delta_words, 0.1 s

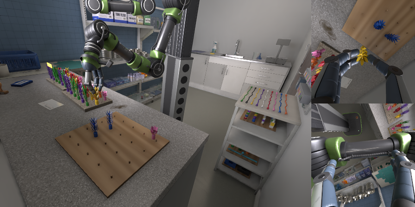R -243 -226 1254, 0 100 0, -91 0 -42, 126, tips 0 -75 146, 12 74 147, -12 74 147. L -248 241 589, -1 100 -1, -13 -1 -99, 17, tips 0 18 144, 12 -17 146, -12 -16 146. Base. Camera 1324, 3 45 89, 100 -6 0

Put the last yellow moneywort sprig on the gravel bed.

R right 0 tipaway 0 L left 26 up 44 away 46 tipaway 0 close 15t500496498i500504499m500504499 B500500500
